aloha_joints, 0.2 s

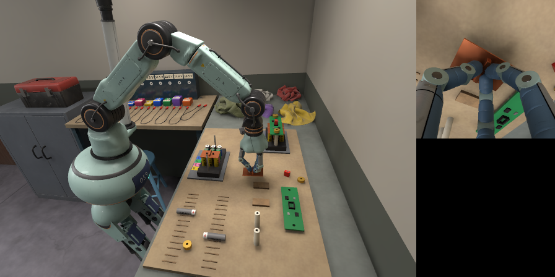R joints 3 37 89 1 47 -4, 549 -24 924, 1 0 -100, 100 1 1, 3, tips 0 -13 147, 5 5 146, -7 5 145. Torso joints 288. Base. Camera 570 -714 1455, -22 84 -50, 97 20 -9
[0.044, 0.639, 1.545, 0.010, 0.823, -0.062, 0.02, 0.000, -0.013, 0.147, 0.005, 0.005, 0.146, -0.007, 0.005, 0.145, 0.288, 0.000, 0.000, 0.000]

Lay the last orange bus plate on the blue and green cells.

[-0.012, 0.498, 1.729, 0.000, 0.781, 0.007, 0.00, 0.000, -0.005, 0.142, -0.004, -0.002, 0.140, 0.001, 0.000, 0.140, 0.288, 0.000, 0.000, 0.000]
